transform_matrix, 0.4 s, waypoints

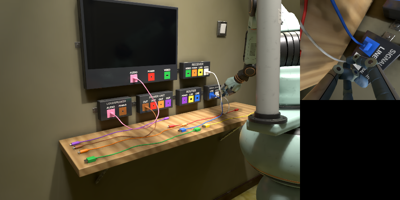R 520 -362 890, 71 0 -71, 71 -1 71, 15, tips 0 28 103, 7 -6 139, -8 -5 140. Base. Camera -368 763 1171, 81 -54 -22, -56 -83 -1
matrix: 0.007 0.709 0.706 0.520 1.000 -0.011 0.001 -0.362 0.009 0.705 -0.709 0.890; gripper: 0.015; thumb: 0.000 0.028 0.103; index: 0.007 -0.006 0.139; middle: -0.008 -0.005 0.140
base: 0.000 0.000 0.000

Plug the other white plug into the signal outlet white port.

matrix: -0.002 0.696 0.718 0.532 1.000 -0.006 0.009 -0.362 0.011 0.718 -0.696 0.892; thumb: 0.000 0.029 0.102; index: -0.009 -0.003 0.132; middle: 0.008 -0.002 0.132
base: 0.000 0.000 -0.001
